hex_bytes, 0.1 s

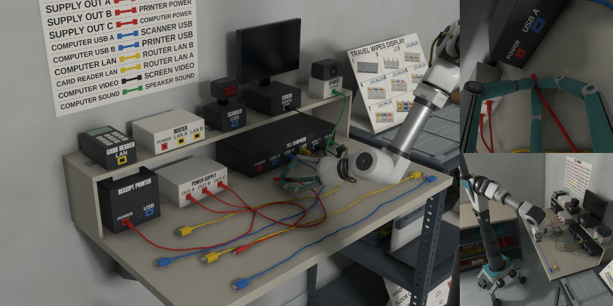R 152 745 1413, -69 44 58, 34 90 -28, 3, tips 0 -9 199, 6 4 200, -6 4 200. Base. Camera 1621, 0 42 91, 100 1 0

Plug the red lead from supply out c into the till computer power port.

7FE7BF7B9800800800FFF800800800800800800800800800800800800
